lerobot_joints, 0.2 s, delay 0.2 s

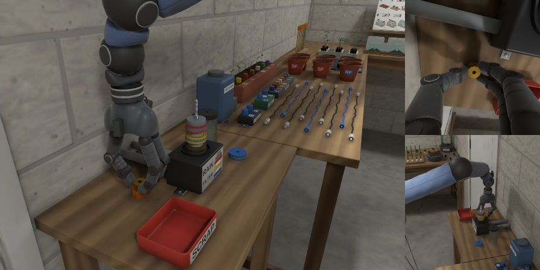R joints 116 -1 -117 89 -64 28 -23, 738 187 38, -3 -1 -100, -92 -40 3, 17, tips 0 -20 176, 15 20 178, -15 20 178. Torso joints 515. Camera 272 492 398, 61 -67 -42, -73 -68 2
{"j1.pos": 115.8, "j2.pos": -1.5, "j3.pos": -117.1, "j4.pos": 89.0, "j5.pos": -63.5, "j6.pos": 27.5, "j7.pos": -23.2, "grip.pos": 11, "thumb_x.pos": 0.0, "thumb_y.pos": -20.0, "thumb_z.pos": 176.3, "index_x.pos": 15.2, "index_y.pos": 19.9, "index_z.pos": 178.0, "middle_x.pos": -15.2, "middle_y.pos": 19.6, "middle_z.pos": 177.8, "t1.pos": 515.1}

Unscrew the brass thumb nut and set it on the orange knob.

{"j1.pos": 115.8, "j2.pos": -1.5, "j3.pos": -117.1, "j4.pos": 89.0, "j5.pos": -63.5, "j6.pos": 27.5, "j7.pos": -23.3, "grip.pos": 17, "thumb_x.pos": 0.0, "thumb_y.pos": -24.6, "thumb_z.pos": 176.4, "index_x.pos": 15.2, "index_y.pos": 24.5, "index_z.pos": 177.6, "middle_x.pos": -15.2, "middle_y.pos": 24.9, "middle_z.pos": 177.9, "t1.pos": 515.1}
